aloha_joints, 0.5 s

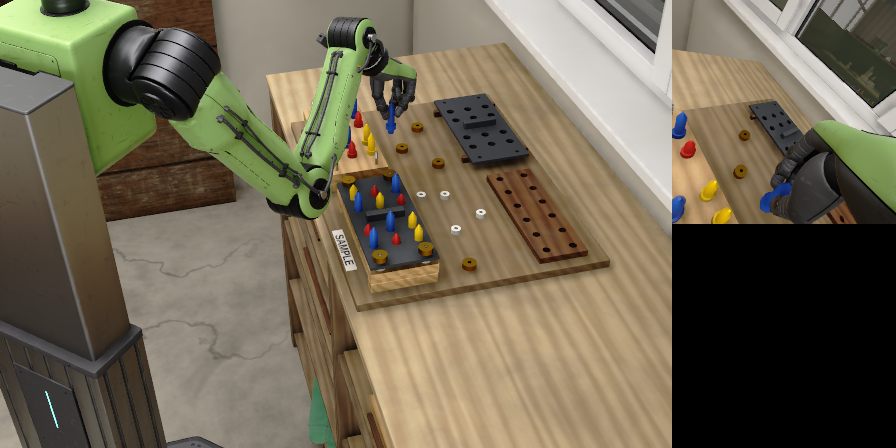R joints 27 12 110 -101 18, 567 -250 163, 0 0 -100, 94 -34 0, 7, tips 15 35 124, 24 57 126, 7 57 126, -10 41 61. Torso joints 815. Base. Camera -805 -963 1060, 68 42 -60, 50 -86 -4
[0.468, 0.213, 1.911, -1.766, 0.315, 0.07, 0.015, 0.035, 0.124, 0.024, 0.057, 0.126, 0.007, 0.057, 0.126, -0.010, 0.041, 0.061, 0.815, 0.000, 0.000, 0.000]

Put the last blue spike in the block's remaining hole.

[0.525, -0.006, 1.905, -1.786, -0.006, 0.00, 0.015, 0.040, 0.123, 0.023, 0.054, 0.125, 0.006, 0.055, 0.125, -0.010, 0.040, 0.062, 0.815, 0.000, 0.000, 0.000]
